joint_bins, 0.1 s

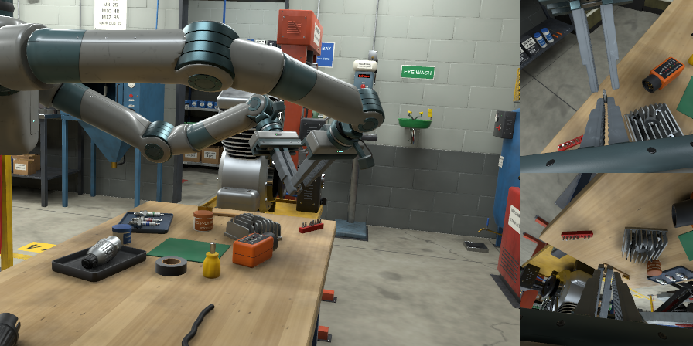R joints 97 35 -120 48 -21 82 77, 734 -250 150, -16 71 -69, -98 -21 1, 22. L joints 60 -8 -40 65 58 -77 148, 731 -220 123, 14 -69 -71, -98 -20 1, 6. Torso joints 746. Base. Camera 246 -1306 352, 33 93 -16, 94 -33 6

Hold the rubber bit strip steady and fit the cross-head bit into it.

128 128 128 128 128 128 128 43 128 128 128 128 128 128 128 8 128 128 132 130
